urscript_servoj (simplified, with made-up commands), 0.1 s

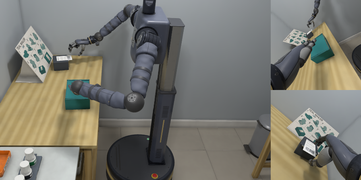R joints 22 79 -64 88 73 20 4, 521 -470 919, 51 11 -85, 84 18 52, 62, tips 15 8 124, 24 84 125, 6 85 125, -10 40 66, -21 39 59. L joints 21 57 -37 106 99 -57 -60, 429 191 949, 4 -22 -97, -16 96 -22, 30, tips 56 -104 75, 27 -143 97, 4 -153 102, -17 -145 97, -39 -121 88. Torso joints 812. Base. Camera 287 1528 1880, -11 -83 -54, -99 9 7
right: servoj([0.3800, 1.3764, -1.1139, 1.5286, 1.2723, 0.3442, 0.0782])
right: rq_move(92)
right: set_thumb([0.015, 0.008, 0.124])
right: set_index([0.024, 0.084, 0.125])
right: set_middle([0.006, 0.085, 0.125])
right: set_ring([-0.010, 0.040, 0.066])
right: set_little([-0.021, 0.039, 0.059])
left: servoj([0.3638, 0.9912, -0.6530, 1.8566, 1.7229, -0.9875, -1.0555])
left: rq_move(177)
left: set_thumb([0.056, -0.104, 0.075])
left: set_index([0.027, -0.143, 0.097])
left: set_middle([0.004, -0.153, 0.102])
left: set_ring([-0.017, -0.145, 0.097])
left: set_little([-0.039, -0.121, 0.088])
set_torso([0.812])
set_base([0.000, 0.000, 0.0000])

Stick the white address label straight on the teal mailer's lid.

right: servoj([0.3300, 1.2605, -1.1360, 1.3751, 1.1993, 0.5889, 0.1095])
right: rq_move(115)
right: set_thumb([0.015, 0.013, 0.124])
right: set_index([0.024, 0.079, 0.125])
right: set_middle([0.006, 0.080, 0.125])
left: servoj([0.3635, 0.9914, -0.6527, 1.8559, 1.7237, -0.9878, -1.0566])
left: rq_move(176)
left: set_index([0.027, -0.143, 0.096])
left: set_ring([-0.018, -0.144, 0.098])
left: set_little([-0.039, -0.120, 0.089])
set_base([0.000, 0.000, 0.0001])
